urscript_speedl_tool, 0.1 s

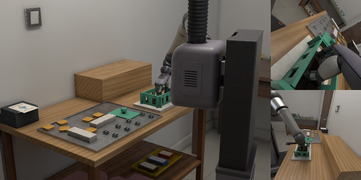R 128 576 1732, -1 100 0, -62 -1 -79, 24, tips 13 15 105, 13 64 105, 5 37 53, -8 36 47. Base. Camera 1421, 0 30 95, 100 1 0

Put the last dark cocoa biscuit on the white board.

speedl(in_tool([0.000, 0.000, 0.000, 0.00, 0.00, 0.00]), a=5)
rq_move(228)
set_thumb([0.000, 0.000, 0.000])
set_index([0.000, 0.000, 0.000])
set_middle([0.000, 0.000, 0.000])
set_ring([0.000, 0.000, 0.000])
set_base([0.000, 0.000, 0.00])
